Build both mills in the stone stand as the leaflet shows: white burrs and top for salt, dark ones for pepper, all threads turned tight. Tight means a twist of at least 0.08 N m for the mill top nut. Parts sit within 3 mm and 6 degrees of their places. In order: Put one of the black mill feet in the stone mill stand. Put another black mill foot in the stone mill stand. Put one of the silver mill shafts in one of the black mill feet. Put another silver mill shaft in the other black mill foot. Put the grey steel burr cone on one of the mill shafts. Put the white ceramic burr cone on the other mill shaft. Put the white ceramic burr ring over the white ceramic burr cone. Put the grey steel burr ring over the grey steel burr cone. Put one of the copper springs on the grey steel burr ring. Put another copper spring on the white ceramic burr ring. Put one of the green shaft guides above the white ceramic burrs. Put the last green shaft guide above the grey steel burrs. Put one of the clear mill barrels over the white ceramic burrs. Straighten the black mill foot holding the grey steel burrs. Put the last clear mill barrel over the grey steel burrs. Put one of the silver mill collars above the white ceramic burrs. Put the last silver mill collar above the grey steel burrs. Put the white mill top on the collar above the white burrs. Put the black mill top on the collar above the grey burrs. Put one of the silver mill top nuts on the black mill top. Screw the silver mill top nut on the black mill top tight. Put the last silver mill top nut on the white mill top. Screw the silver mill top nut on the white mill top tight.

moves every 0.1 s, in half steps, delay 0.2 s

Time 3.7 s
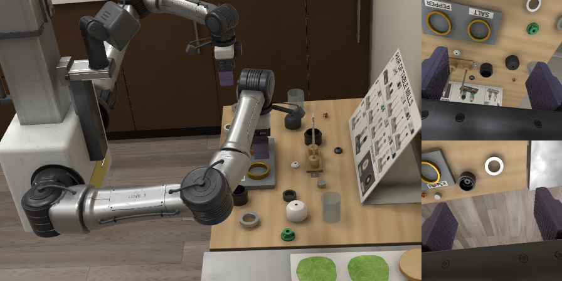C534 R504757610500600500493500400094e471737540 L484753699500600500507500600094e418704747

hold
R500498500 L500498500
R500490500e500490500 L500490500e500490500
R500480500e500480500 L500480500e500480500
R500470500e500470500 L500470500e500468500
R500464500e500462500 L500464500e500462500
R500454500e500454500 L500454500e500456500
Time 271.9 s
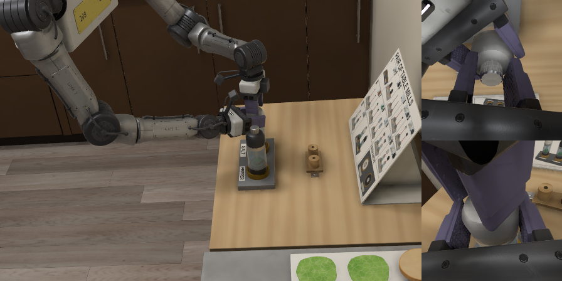C534 R505787693588517544544500410055e395748643 L502780691500600499514501599034e452739755

L498500499501386498500
L498500499500388500500
L500500500500386500500
L500500500500388500500e459514448
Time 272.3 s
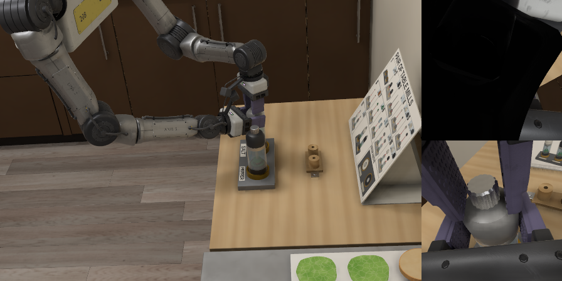C534 R505787693588517544544500410055e395748643 L502779691500600500438500578034e443745746

L501500498500388500500
L503500499501386498500
L500500500502386501500e461506438
L498500499502388501500
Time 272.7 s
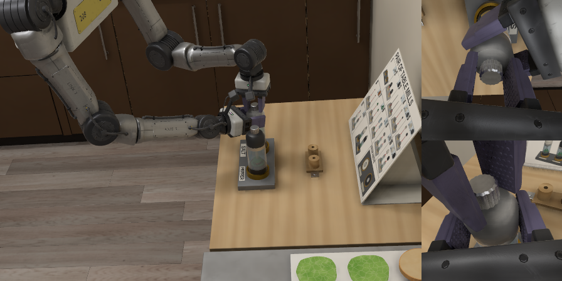C534 R505787693588517544544500410055e395748643 L502780691500600499400500509034e434747734

L500500500500390500500
L499500497501422498500
hold
hold
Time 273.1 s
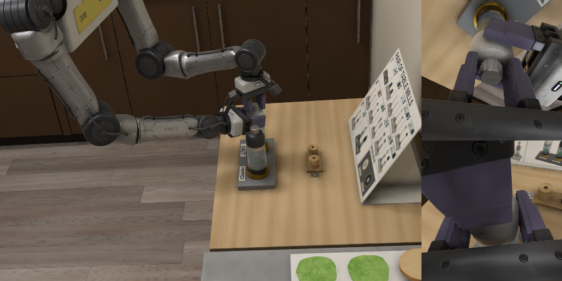C534 R505787692588517544544500410055e395748643 L502780691500600499419499441034e427747722

L502500501500500500500
L500500500
L500500500500500500466
hold
hold
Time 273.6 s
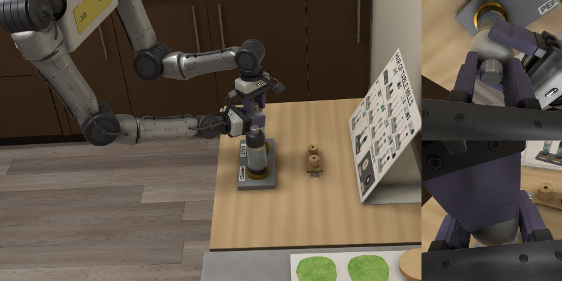C534 R505787693588517544544500410055e395748643 L502780691500600500421500439034e427747721

hold
hold
hold
L500500500500504500500
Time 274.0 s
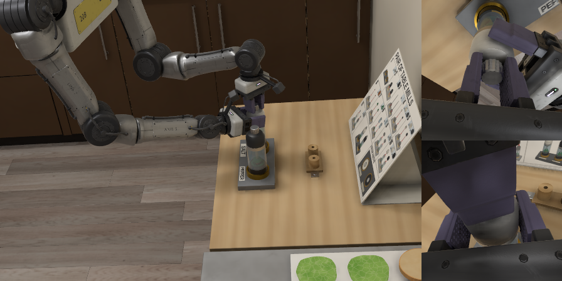C534 R505787692588517544544500410055e394748643 L502780691500600500421500439024e427747721

L500500500500538500500e513504530
L500500500500580500500
L500500500500608500500
L500500500500616500500e541498568
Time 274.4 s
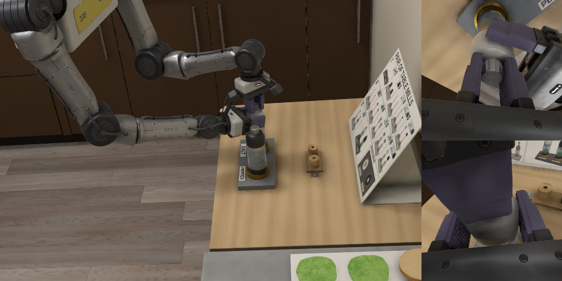C534 R505787692588517544544500410055e394748643 L502780691500600500407500462024e430748727

L500500500500618500500
L500500500500616500500
L498500499500616500500
L498500499500616500500e547482557
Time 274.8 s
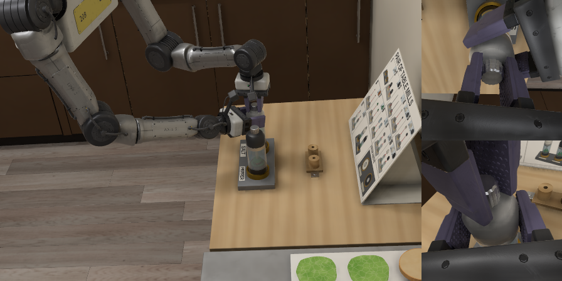C534 R505787692588517544544500410055e394748643 L502780691500600500409500543024e438747740

L498500499499616502500
L500500500499616502500
L498500499500616500500
L498500499500616500500
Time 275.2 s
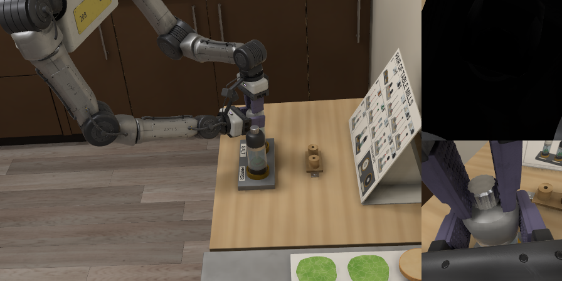C534 R505787692588517544545500410055e394749643 L502780691500600500470500595024e447742751

L498500499500616500500
L500500500499616502500
L500500500500616500500
L499500502500616500500
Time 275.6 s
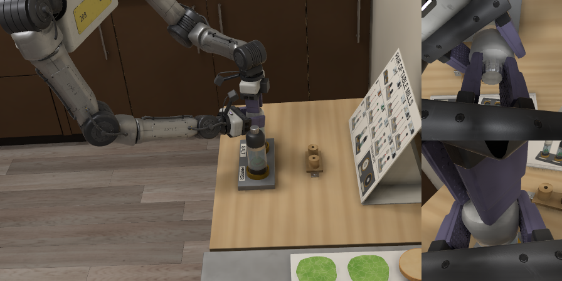C534 R505787693588517544545499410055e394749643 L502780691500600500550500587024e456736759

L497500501500616500500
L499500502500616500500
L500500500502616501500
L500500500502616501500
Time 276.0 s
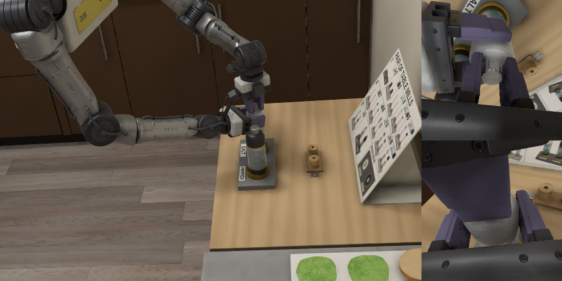C534 R505787693588517544545499411055e394748643 L502780691500600499598500522024e464730764

L500500500500616500500
L499500502500616500500
L499500502500616500500
L500500500500616500500
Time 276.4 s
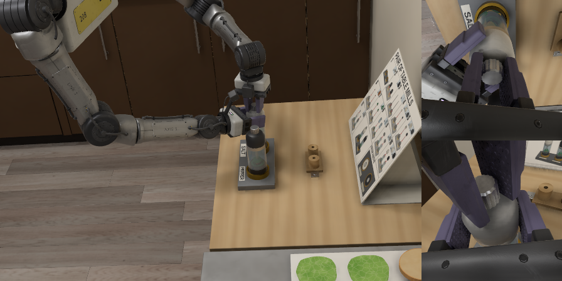C534 R505787693588518544545500410055e394748643 L502780691500600500582500443024e471723766

L500500500500616500500
L500500500500616500500
L500500500500616500500
L500500500500616500500
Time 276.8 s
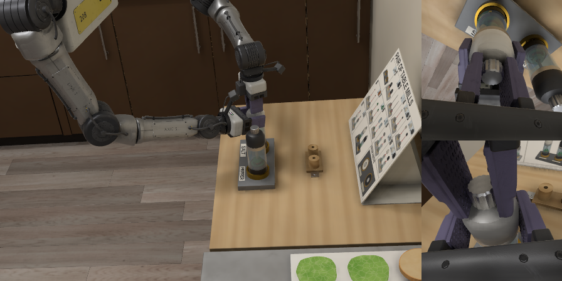C534 R505787693588518544544500410055e394748643 L502780691500600500514500401024e476716767

L500500500500616500500
L500500500500614500500
L500500500500580500500
L500500500500536500500
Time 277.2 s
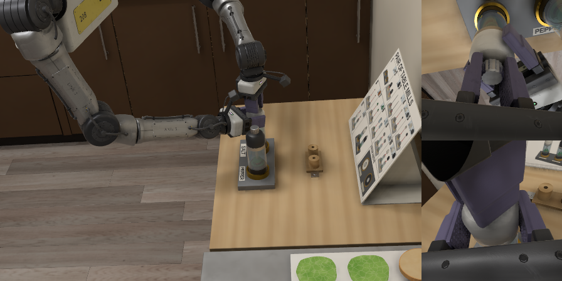C534 R505787692588517544544500410055e394748643 L502780691500600500437500422024e481710767

hold
hold
L500500500500498500510
hold
L500500500500500500500
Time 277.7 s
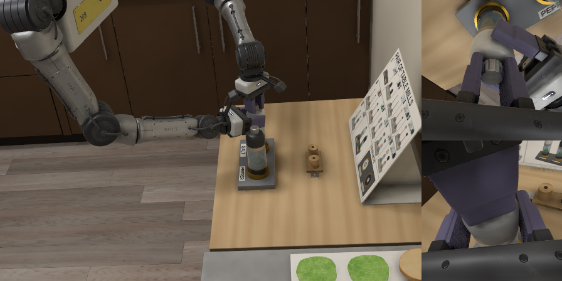C534 R505787692588517544544500410055e394748643 L502780691500600500426500433024e481709767

hold
hold
hold
L500500500500496500500
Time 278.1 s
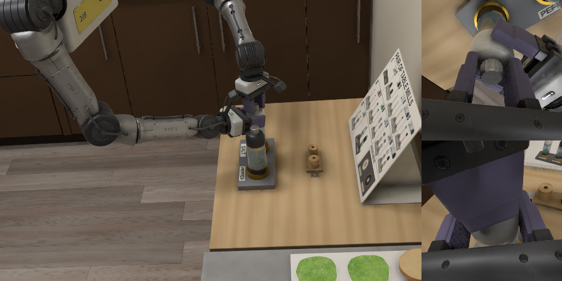C534 R505787693588517544544500410055e395748643 L502780691500600500426500433034e481709767

L500500500500462500500
L500500500500420500500
L500500500500392500500
L500500500500384500500
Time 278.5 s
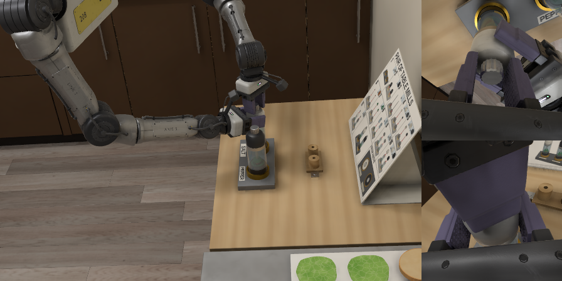C534 R505787693588517544544500410055e395748643 L502780691500600500446500416034e480711767

L501500498500384500500
L499500497500384500500
L498500499500384500500
L499500502500384500500
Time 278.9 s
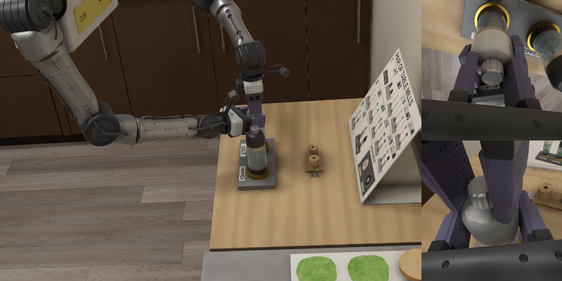C534 R505787693588517544544500410055e395748643 L502780691500600500525500403034e475717767

L500500500500384500500
L500500500500382500500
L500502500500382500500
L500502500500384500500
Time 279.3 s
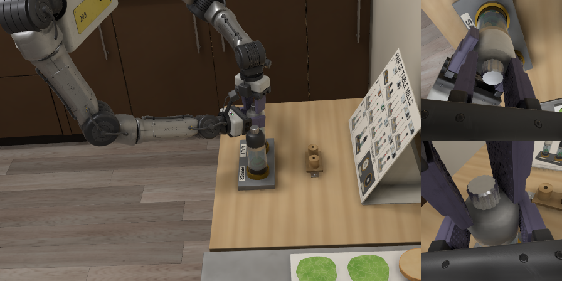C534 R505787692588517544544500410055e395748643 L502780691500600500589500453034e470724766

L500500500500384500500
L500500500502384501500
L500500500502384501500
L501500498500384500500
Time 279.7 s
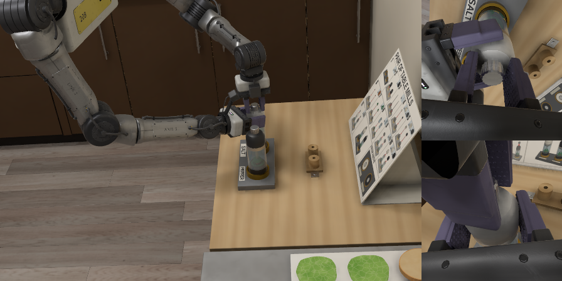C534 R505787693588517544544500410055e395748643 L502780691500600500594500533034e463730763

L500500500500384500500
L500500500500384500500
L498502499501384498500
L498502499501384498500e461526468
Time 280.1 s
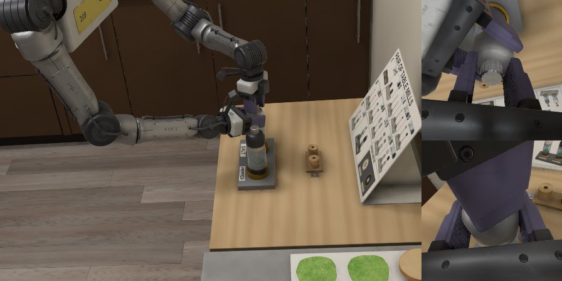C534 R505787693588517544544500410055e395748643 L502780691500600500539501592034e455737758

L500500500500384500500
L502498501500384500500
L500500500500384500500
L499500497500384500500
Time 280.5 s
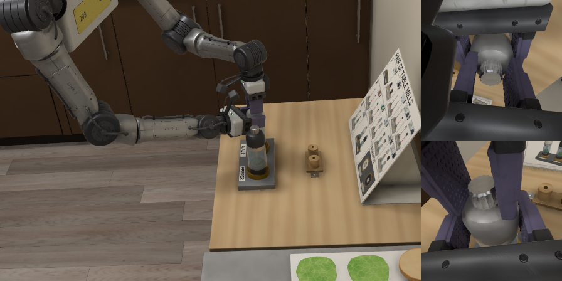C534 R505787693588518544544500410055e395748643 L502780691500600500459500591034e446743750

L501500498500384500500
L500500500500384500500
L500502500502384501500e459510443
L500500500503386499500
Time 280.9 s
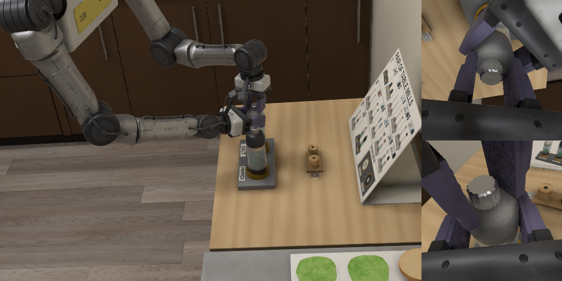C534 R505787693588517544544500410055e395748643 L502780691500600499405500531034e437747739

L501498498503384499500
L498500499500386500500e463500434
L498500499500422500500
L500500500501466498500
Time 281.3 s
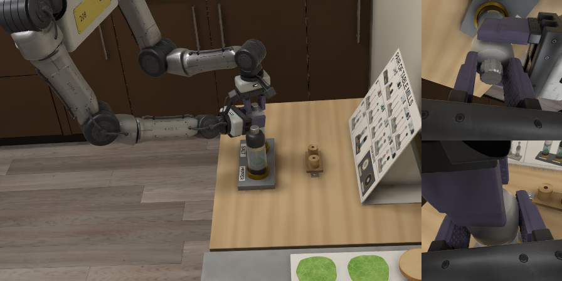C534 R505787692588517544544500410055e395748643 L502780691500600499413499452034e429747725

hold
hold
L502500501500502500466
hold
hold
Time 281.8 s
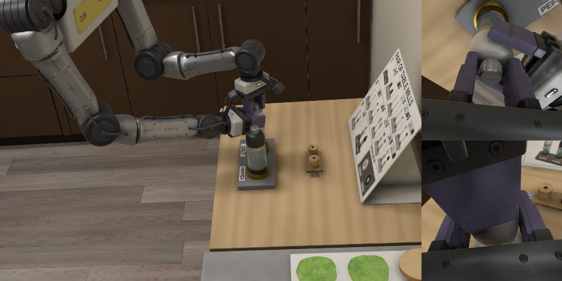C534 R505787692588517544544500410055e394748643 L502780691500600500421500439034e428747723

hold
hold
hold
L498500499500502500500
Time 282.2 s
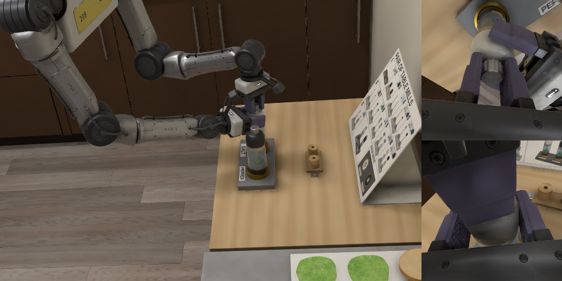C534 R505787692588517544544500410055e394748643 L502780691500600500421500439024e428747723

L500500500500534500500
L500500500500578500500
L500500500500604500500e536500563
L500500500500610500500
L500500500500610500500
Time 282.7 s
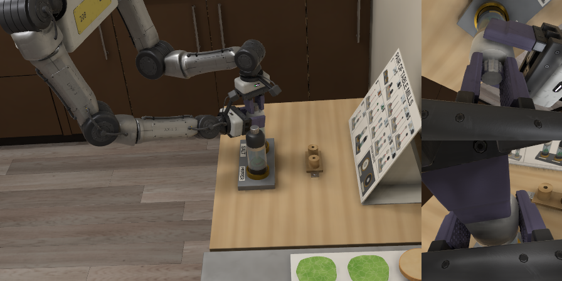C534 R505787692588517544544500410055e394748643 L502780691500600500405500470024e432748731

L498500499500610500500
L498500499500612500500e545486558
L498500499500612500500
L500500500500610500500
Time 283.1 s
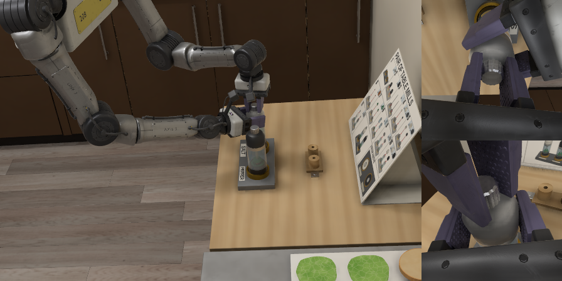C534 R505787692588517544545500410055e394748643 L502780691501600500412501547024e440746743

L498500499499608502500
L500500500500610500500
L498500499500610500500
L498500499500610500500
